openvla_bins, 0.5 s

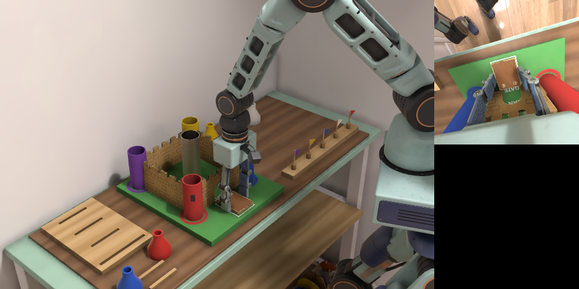R 46 133 1531, 2 84 54, -66 42 -62, 57. Base. Camera 986, -2 -84 -54

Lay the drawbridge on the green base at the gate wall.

128 129 128 128 128 128 99 128 128 128
